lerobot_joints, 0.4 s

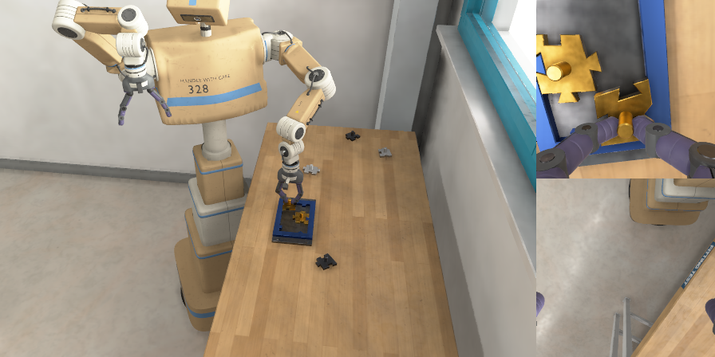R joints -24 146 60 113 -83 52 68, 304 -275 436, 0 0 -100, 0 100 0, 126, tips 0 -74 146, 0 74 147. L joints 86 13 -116 76 -63 3 -147, 418 173 55, -1 0 -100, -54 -84 1, 6, tips 0 12 146, 0 -11 146. Torso joints 629. Base. Camera 1637 -319 1186, -75 25 -62, 33 95 -1
{"right_j1.pos": -24.3, "right_j2.pos": 146.1, "right_j3.pos": 60.5, "right_j4.pos": 113.2, "right_j5.pos": -82.5, "right_j6.pos": 51.9, "right_j7.pos": 68.4, "right_grip.pos": 100, "right_thumb_x.pos": 0.0, "right_thumb_y.pos": -74.4, "right_thumb_z.pos": 146.1, "right_index_x.pos": 0.0, "right_index_y.pos": 73.6, "right_index_z.pos": 146.7, "left_j1.pos": 86.4, "left_j2.pos": 12.6, "left_j3.pos": -116.2, "left_j4.pos": 76.1, "left_j5.pos": -62.9, "left_j6.pos": 3.1, "left_j7.pos": -147.4, "left_grip.pos": 5, "left_thumb_x.pos": 0.0, "left_thumb_y.pos": 11.6, "left_thumb_z.pos": 145.5, "left_index_x.pos": 0.0, "left_index_y.pos": -10.8, "left_index_z.pos": 146.4, "t1.pos": 629.1, "forward.pos": 0.0, "left.pos": 0.0, "turn_left.pos": 0.0}

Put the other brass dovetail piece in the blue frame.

{"right_j1.pos": -24.3, "right_j2.pos": 146.1, "right_j3.pos": 60.5, "right_j4.pos": 113.2, "right_j5.pos": -82.5, "right_j6.pos": 51.9, "right_j7.pos": 68.4, "right_grip.pos": 100, "right_thumb_x.pos": 0.0, "right_thumb_y.pos": -74.4, "right_thumb_z.pos": 146.1, "right_index_x.pos": 0.0, "right_index_y.pos": 73.6, "right_index_z.pos": 146.8, "left_j1.pos": 86.2, "left_j2.pos": 12.6, "left_j3.pos": -116.3, "left_j4.pos": 76.4, "left_j5.pos": -62.6, "left_j6.pos": 2.3, "left_j7.pos": -147.2, "left_grip.pos": 0, "left_thumb_x.pos": 0.0, "left_thumb_y.pos": -11.6, "left_thumb_z.pos": 133.6, "left_index_x.pos": 0.0, "left_index_y.pos": 23.3, "left_index_z.pos": 125.4, "t1.pos": 629.2, "forward.pos": 0.0, "left.pos": 0.0, "turn_left.pos": 0.0}
